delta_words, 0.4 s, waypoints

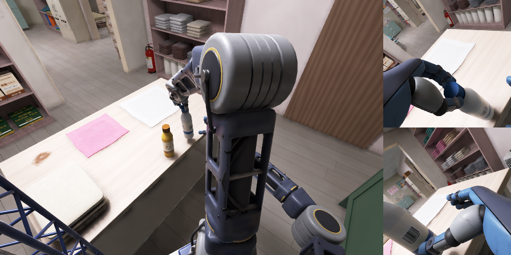R 53 568 614, -96 3 28, 28 2 96, 81, tips 13 -10 103, 18 88 105, 3 89 105, -11 90 102. L -31 461 608, 23 96 14, 52 0 -86, 22, tips 12 -19 104, 20 -54 105, 5 -54 105, -9 -36 47. Camera 1396, 0 69 73, 100 0 0

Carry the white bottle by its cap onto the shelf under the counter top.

R right 38 down 4 near 3 ccw 7t500500500i500502500m500500500 L right 69 down 26 near 40 tipnear 1 ccw 13 tipleft 1 close 14t502475491i498512496m500513494r500500500
